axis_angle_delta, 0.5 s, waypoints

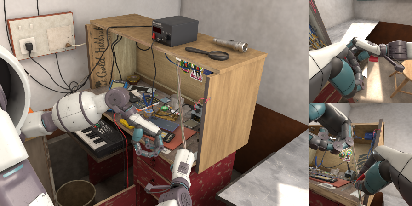R 708 -117 830, 61 61 -50, 56 11 82, 0, tips 21 43 153, 24 70 155, 9 56 79. L 577 -72 867, -28 -36 -89, -79 62 0, 0, tips 25 -50 133, 28 -66 135, 9 -55 84. Base. Camera -15 -777 1592, 58 66 -47, 76 -65 3

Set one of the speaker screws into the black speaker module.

right position: -2.3 -3.1 0.1; rotation: 0.48 -0.76 0.43 0.1; thumb: 0.2 0.9 -0.3; index: 0.1 -0.8 -0.2; middle: 0.0 0.0 0.0
left position: 0.0 0.0 0.0; thumb: 0.0 -0.1 -0.1; index: 0.0 0.2 -0.1; middle: 0.0 0.0 0.1
base: 2.3 2.8 0.0
